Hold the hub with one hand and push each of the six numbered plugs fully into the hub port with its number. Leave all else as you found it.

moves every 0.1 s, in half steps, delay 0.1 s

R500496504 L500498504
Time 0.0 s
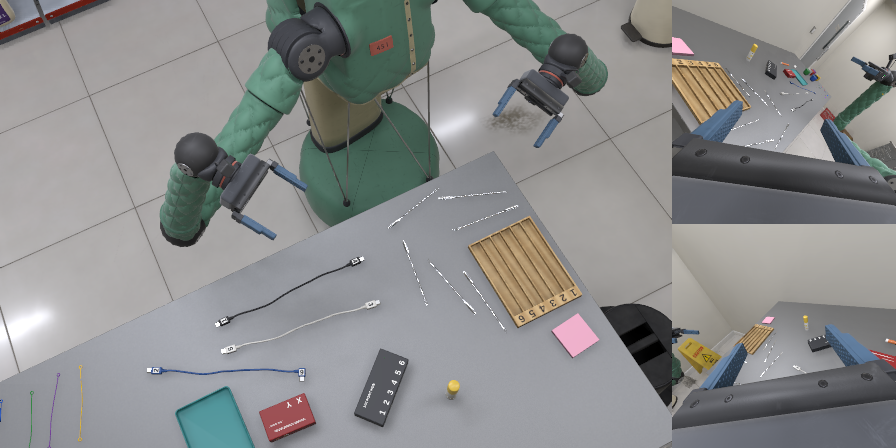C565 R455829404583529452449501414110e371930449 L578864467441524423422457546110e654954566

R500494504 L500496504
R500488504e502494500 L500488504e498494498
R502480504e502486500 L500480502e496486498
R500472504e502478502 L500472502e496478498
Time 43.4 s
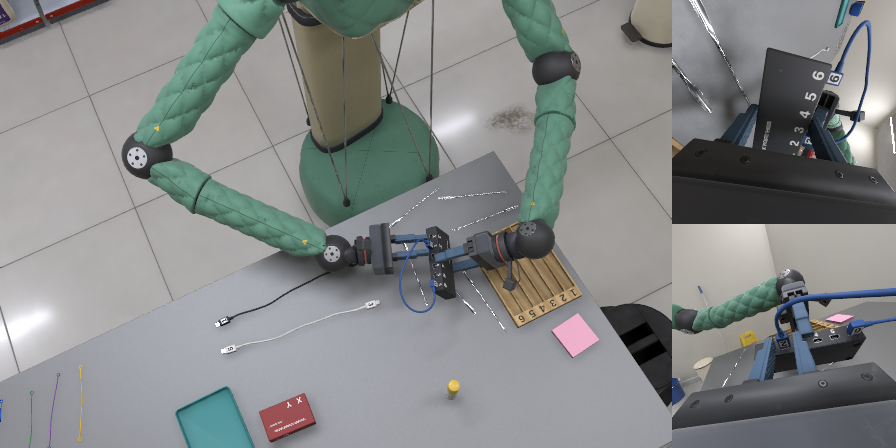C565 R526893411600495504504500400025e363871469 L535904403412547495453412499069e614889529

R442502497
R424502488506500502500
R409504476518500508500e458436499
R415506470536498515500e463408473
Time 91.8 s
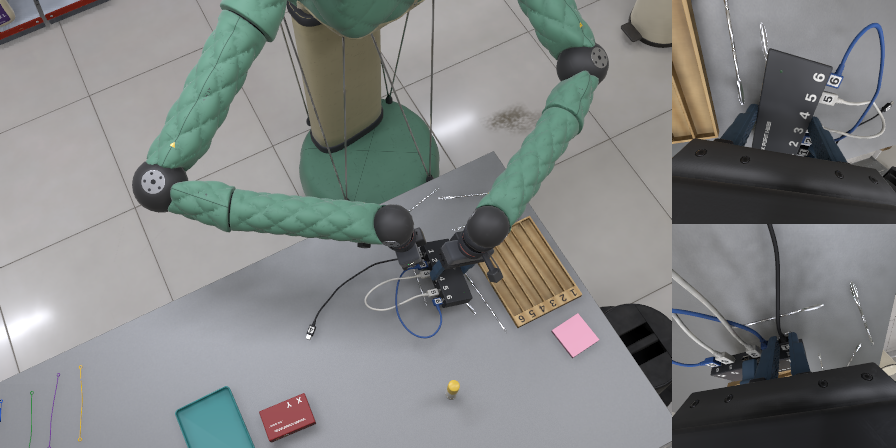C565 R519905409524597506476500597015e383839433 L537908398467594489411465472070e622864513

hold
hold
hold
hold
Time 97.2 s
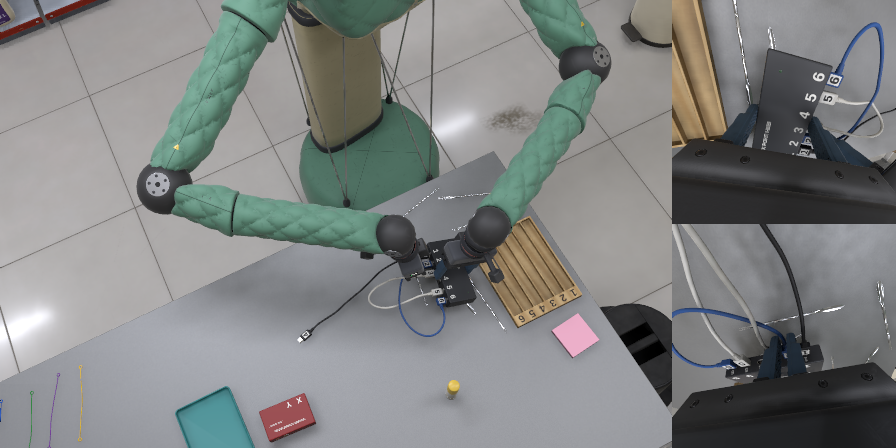C565 R520908403526596503475503597010e384841432 L540909399471595490408469475070e622863513

R502498506502496498500
R488488500500494506500
R484486498500496506500
R490492500500498502500
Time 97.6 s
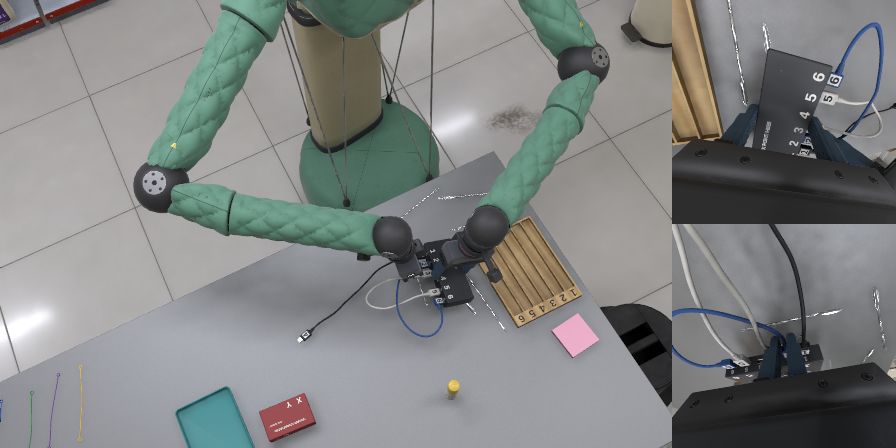C565 R518907402525597504473503596010e383840432 L538908399469594489410467473070e622863513

R496496502
hold
R500496502
R500496502500500500509
hold
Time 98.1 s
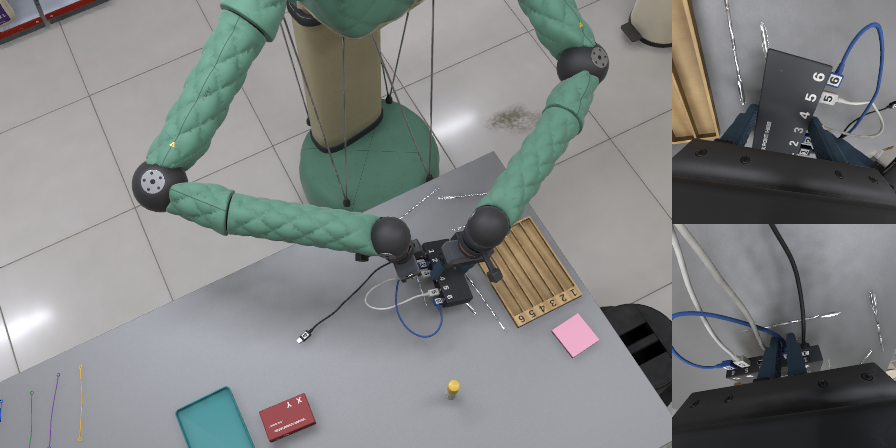C565 R517907402525597505472502596010e383839433 L538908399468594489410466473070e622864513

hold
hold
R498490504
R496480502
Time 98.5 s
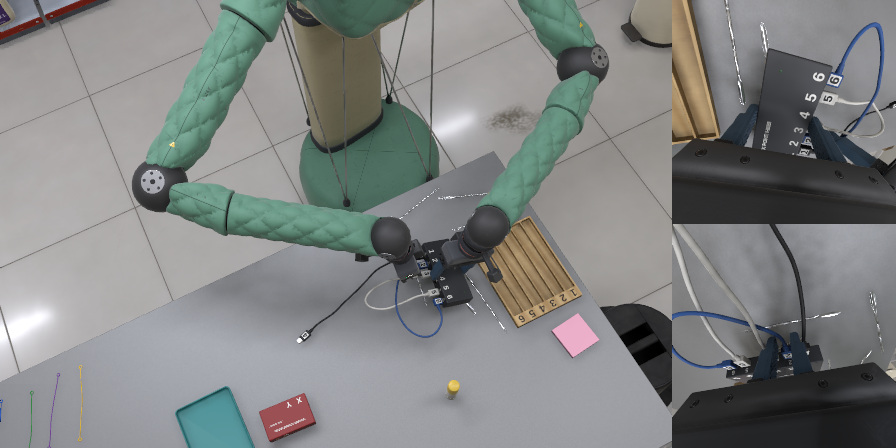C565 R517907402525597505472502596019e383839433 L538908399468594489410466473070e622864513

R494462500
R490442500
R480420496e490468496
R466400491e480456500
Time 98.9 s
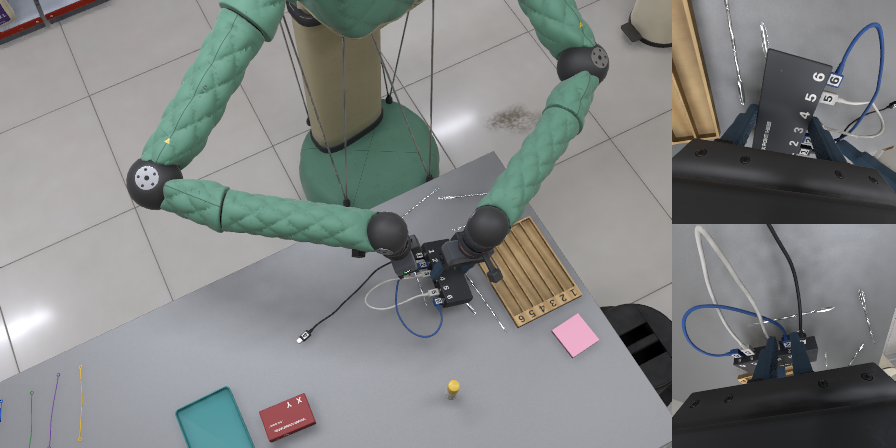C565 R515897401525597505472502596019e381836433 L538908399468594489410466473070e622864513

R452396483494486504500 L502492504
R441414477486464506500 L502490504500496500500
R441440473482446508500 L502492504500494500500
R445464475480436512500 L502494502500494502500
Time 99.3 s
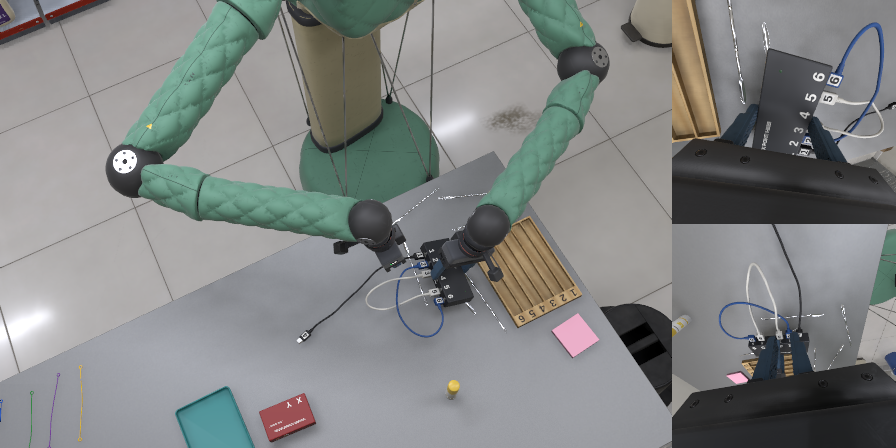C565 R504878397521598502456508589019e373825435 L538908399468594489411466471070e622864513

R455480477478430516500 L504494502500494502500
R462490481478428516500 L504494504
R462494483480428518500 L504494504500496500500
R462498485482428518500 L502494504500494502500
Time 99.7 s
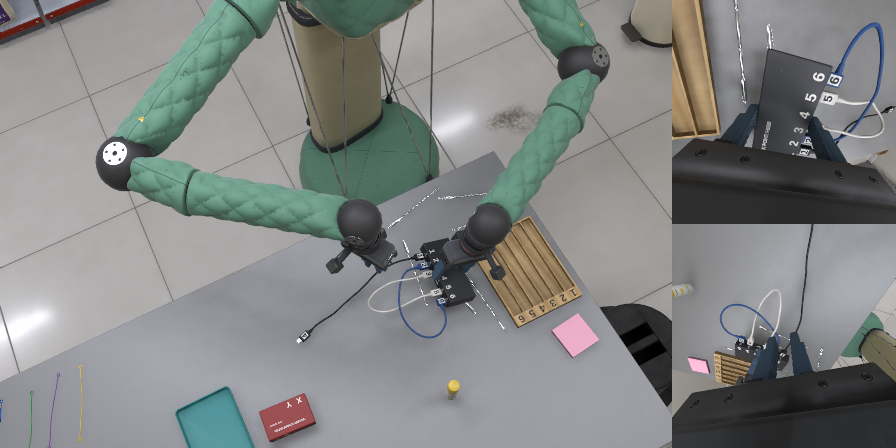C565 R494875391511599495416512553019e370821436 L538908399468594488412466468070e622864514

R466500485486428520500 L502492504500494502500
R466502483489428522500 L502494504500496500500
R468504483489430522500e508496494 L502494504500496500500
R466506485491428524500e504494496 L502494504500494502500
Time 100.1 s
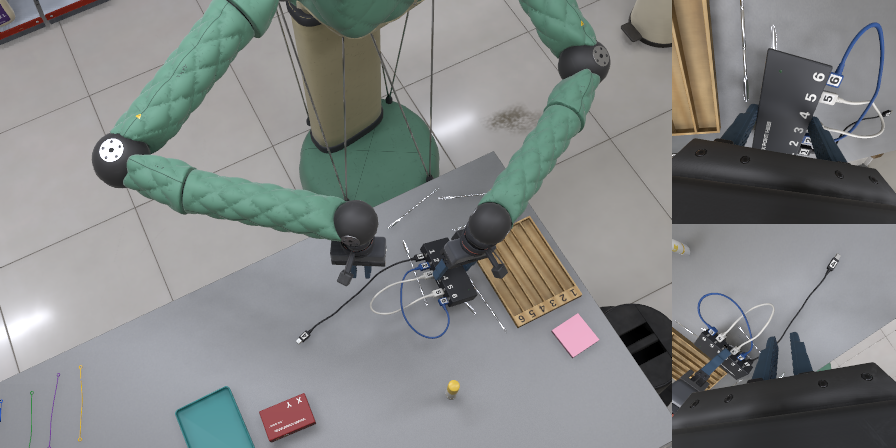C565 R487876387500599488400500502019e368819437 L539907399468594487413466464070e623865514

R468506487493428526500 L504494504
R470508487495430526500 L504494504500496500500
R470512485497428528500 L502494504500496500500
R470514485501430530500 L502494504500496502500
